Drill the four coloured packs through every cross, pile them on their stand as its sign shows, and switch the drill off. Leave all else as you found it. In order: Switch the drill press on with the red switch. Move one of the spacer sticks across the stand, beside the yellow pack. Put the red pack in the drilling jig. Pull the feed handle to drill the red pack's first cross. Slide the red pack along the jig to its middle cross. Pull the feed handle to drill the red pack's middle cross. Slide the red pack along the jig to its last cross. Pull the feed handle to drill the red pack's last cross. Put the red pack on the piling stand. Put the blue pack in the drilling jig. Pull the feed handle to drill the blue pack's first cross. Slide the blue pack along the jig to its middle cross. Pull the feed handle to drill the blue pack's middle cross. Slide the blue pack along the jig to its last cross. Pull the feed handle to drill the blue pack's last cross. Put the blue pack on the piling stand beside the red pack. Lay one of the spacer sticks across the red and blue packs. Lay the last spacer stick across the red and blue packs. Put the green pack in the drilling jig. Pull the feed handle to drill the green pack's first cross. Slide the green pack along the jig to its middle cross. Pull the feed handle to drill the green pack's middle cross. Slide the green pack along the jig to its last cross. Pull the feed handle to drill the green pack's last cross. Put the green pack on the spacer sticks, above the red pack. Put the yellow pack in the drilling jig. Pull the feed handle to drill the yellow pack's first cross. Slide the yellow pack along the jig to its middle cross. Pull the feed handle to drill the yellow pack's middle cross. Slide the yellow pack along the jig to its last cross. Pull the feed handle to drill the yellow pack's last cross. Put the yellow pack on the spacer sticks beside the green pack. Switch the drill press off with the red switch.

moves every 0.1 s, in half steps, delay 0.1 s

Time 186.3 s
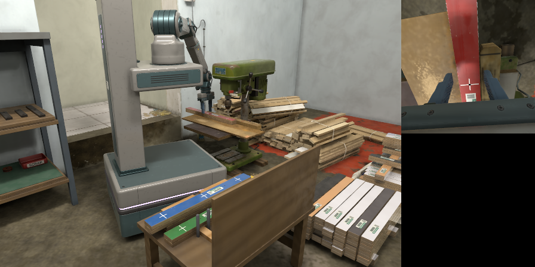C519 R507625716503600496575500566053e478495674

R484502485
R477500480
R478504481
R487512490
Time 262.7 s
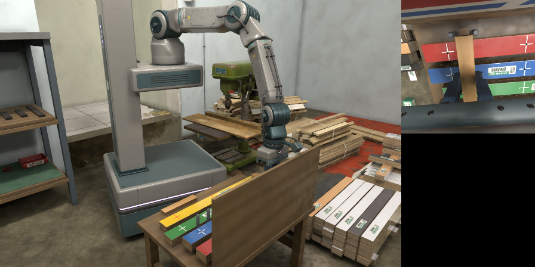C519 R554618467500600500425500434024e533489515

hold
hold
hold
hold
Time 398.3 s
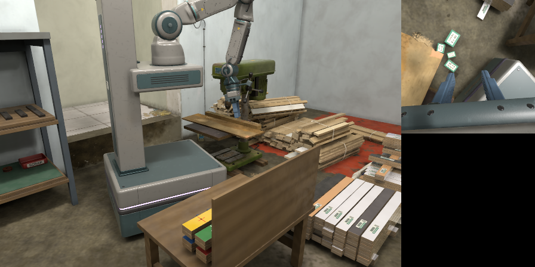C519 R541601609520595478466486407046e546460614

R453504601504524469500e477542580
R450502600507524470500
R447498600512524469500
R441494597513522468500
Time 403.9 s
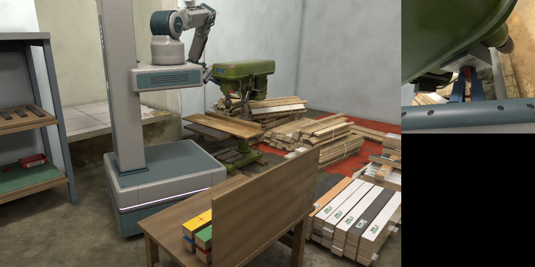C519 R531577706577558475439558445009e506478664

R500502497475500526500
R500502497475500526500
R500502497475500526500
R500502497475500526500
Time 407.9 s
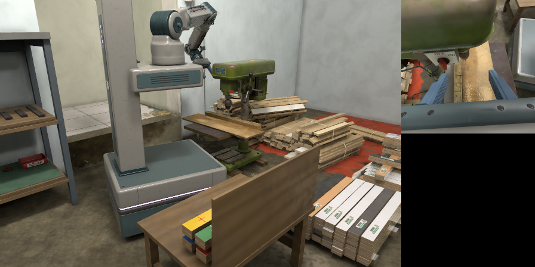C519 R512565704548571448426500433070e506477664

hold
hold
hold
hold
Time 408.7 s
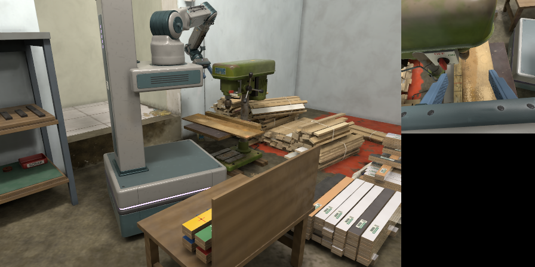C519 R512565704548571448426500433070e506477664

done
